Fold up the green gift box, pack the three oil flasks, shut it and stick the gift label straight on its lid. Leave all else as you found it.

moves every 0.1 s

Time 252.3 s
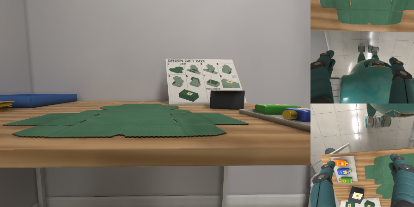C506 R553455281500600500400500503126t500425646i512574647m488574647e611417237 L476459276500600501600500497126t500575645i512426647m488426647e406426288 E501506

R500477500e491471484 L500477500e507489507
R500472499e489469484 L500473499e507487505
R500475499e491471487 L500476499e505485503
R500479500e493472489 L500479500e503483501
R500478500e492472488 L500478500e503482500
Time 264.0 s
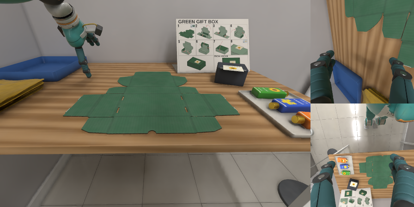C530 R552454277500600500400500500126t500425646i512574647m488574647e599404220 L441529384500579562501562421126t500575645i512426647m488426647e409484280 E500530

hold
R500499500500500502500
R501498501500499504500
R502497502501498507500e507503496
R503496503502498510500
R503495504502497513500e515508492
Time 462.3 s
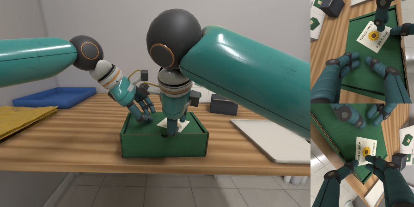C518 R514543333516579559532439573015t500483646i512515647m488515647e570522271 L497543347557575533502539408011t500515645i512486646m488486646e411506275 E500518

hold
R503503504t500498501 Lt500506502
L500505500
Rt500498501
hold
hold
R503502504 Lt500507502
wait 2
R503502503
R503501504
Rt500499500
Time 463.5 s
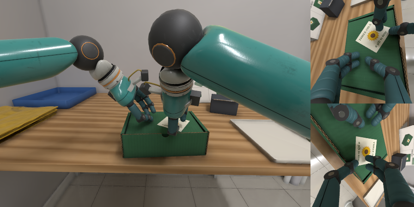C518 R515542334516579559532439573015t500482646i512515647m488515647e570521271 L497543347557575533503539408011t500515645i512486646m488486646e411506275 E500518

Rt500501500
R503501503t500501500
Lt500507503
R503500503t500502500 Lt500508503
hold
R503500504t500503499
Rt500504499
R503500503
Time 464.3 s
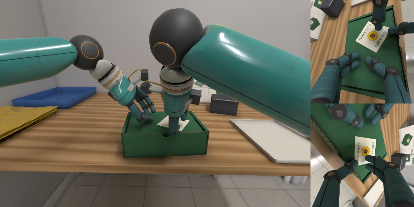C518 R515542335516579559532439573016t500482646i512515647m488515647e570521271 L497542347557575533503539408012t500515646i512486646m488486646e411506275 E500518

Rt500504499 Lt500507502
hold
Rt500505498
Lt500506502
R502499502
Rt500499500
R500499501t500498501
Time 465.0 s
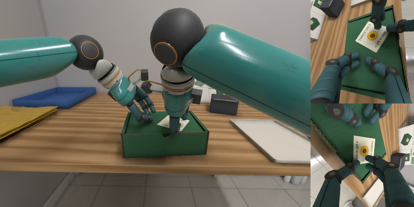C518 R516542335516579560532439572012t500486645i512515647m488515647e570521271 L497542347557575533502539408012t500515646i512486646m488486646e411506275 E500518

Lt500506501
hold
R501500501 Lt500505501
L499506500
R500499501 Lt500505502
hold
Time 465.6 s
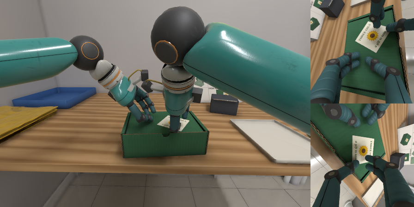C518 R516541335516578560532438572014t500484646i512515647m488515647e570521271 L497543347557575533502539408011t500515645i512486646m488486646e411506275 E500518

hold
hold
R500500501
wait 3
R504499500501495500500 L499505500t500505503
R507499500502490501500 L499504500
R509499501503487502500
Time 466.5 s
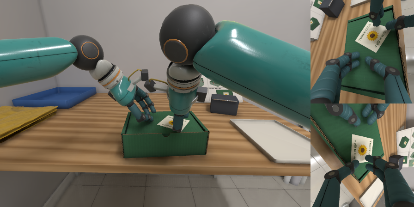C518 R518540336512578562527438573014t500484646i512515647m488515647e574521270 L497542347557575533502539408011t500515646i512486646m488486646e411506275 E500518

R510499502504486502500
R511498502504484502500
R510499502503483502500e533497489 Lt500504501
R510498503503482501500e532494489
R509498504503482500500e530493489
